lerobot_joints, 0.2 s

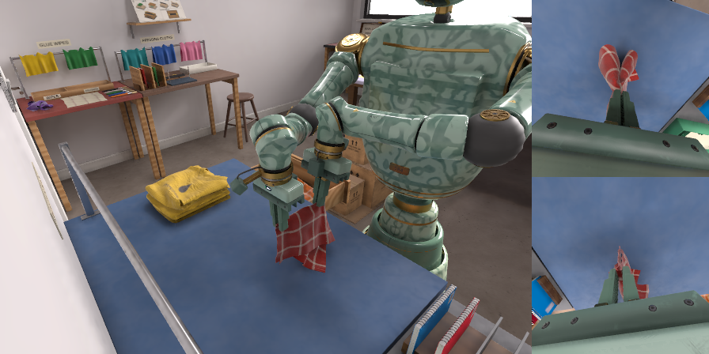R joints 69 -5 -36 54 156 144 -21, 582 -56 932, -6 0 -100, -3 -100 0, 10. L joints 89 4 -93 92 104 -104 120, 450 -54 930, 18 -1 -98, 4 100 -1, 2. Torso joints 323. Base. Camera 971 353 1376, -57 -66 -50, -74 67 -4
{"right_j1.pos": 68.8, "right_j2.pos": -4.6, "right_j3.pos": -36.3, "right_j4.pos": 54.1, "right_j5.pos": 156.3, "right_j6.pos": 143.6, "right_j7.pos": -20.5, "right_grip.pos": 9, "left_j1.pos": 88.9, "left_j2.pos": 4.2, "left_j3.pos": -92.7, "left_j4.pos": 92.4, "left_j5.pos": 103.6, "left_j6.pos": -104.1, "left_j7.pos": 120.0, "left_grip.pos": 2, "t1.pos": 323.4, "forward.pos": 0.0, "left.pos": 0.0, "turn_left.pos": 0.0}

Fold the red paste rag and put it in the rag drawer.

{"right_j1.pos": 66.1, "right_j2.pos": -2.9, "right_j3.pos": -37.3, "right_j4.pos": 60.9, "right_j5.pos": 152.8, "right_j6.pos": 149.6, "right_j7.pos": -22.4, "right_grip.pos": 4, "left_j1.pos": 88.8, "left_j2.pos": 4.7, "left_j3.pos": -93.9, "left_j4.pos": 96.0, "left_j5.pos": 102.9, "left_j6.pos": -104.0, "left_j7.pos": 123.2, "left_grip.pos": 0, "t1.pos": 323.4, "forward.pos": -0.2, "left.pos": 0.0, "turn_left.pos": 0.0}
